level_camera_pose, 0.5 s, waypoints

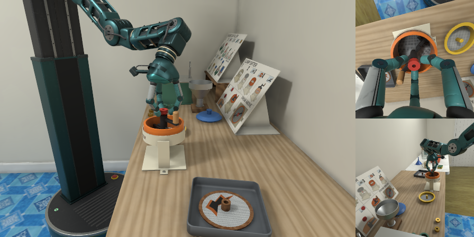R -45 239 688, 0 100 1, 65 -1 76, 31, tips 0 -25 152, 20 12 152, -20 12 152. Base. Camera 412, 0 36 93, 100 0 0
R489560422500600501565499576031t500500500i500500500m500500500 B500500500

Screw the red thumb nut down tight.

R488560422499600500468500595030t500501501i501500501m499500501
